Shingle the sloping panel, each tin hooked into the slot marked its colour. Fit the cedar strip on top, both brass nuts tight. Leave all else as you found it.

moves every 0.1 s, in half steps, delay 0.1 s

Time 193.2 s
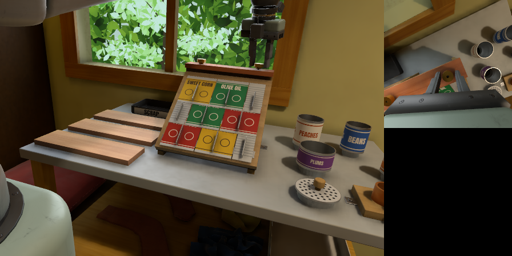C520 R550523450511598517590498456035e494474366

R500500500487398484500
R500502500490398483500
R500500500490398483500
R500498500490398483500
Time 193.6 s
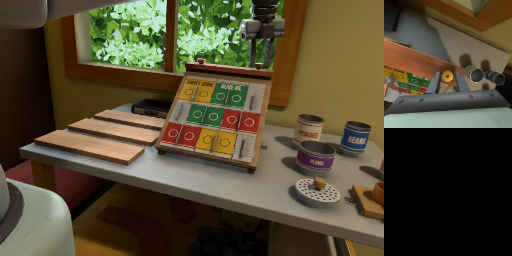C520 R550523450510598516593485532035e495475366

R502502501487398484500
R500498500487400484500
R500502500490398483500
R500500500490398483500
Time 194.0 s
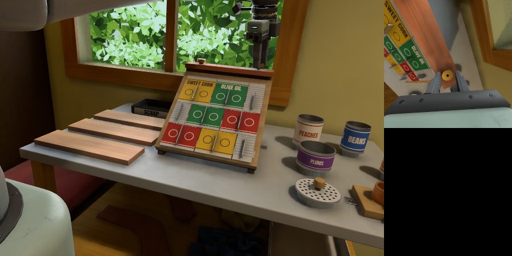C520 R551523451510598515542482589035e496476366

R501498498490402483500
R499502502492420488500
R500498500495448491465
R500500500498492499500
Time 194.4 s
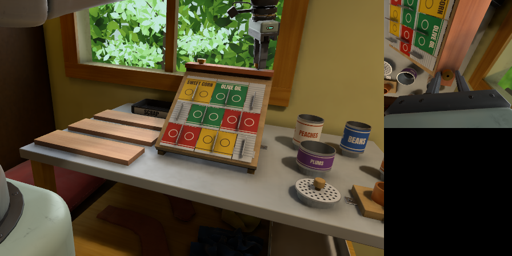C520 R550523450510598516477487596031e496475365

R500502500502534505500
R500502500506568511500
R499502502511592515500
R499502502513602516500
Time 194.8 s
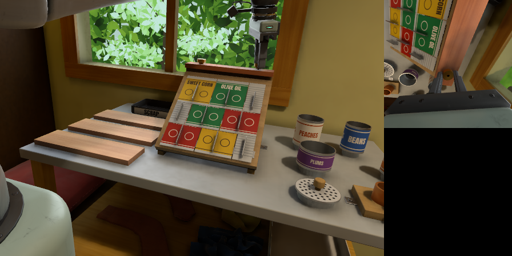C520 R550523450510598515508484598027e496477366

R501502503513604516500
R501502503513604516500
R500502504513602516500
R500500504513602516500
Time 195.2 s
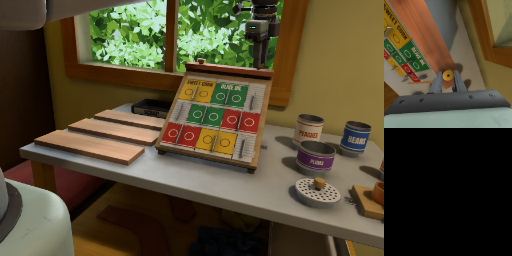C520 R550523450511598515576482562027e495476366

R500500504515604517500
R500500504515604517500
R502500505513602516500
R503500503512604518500
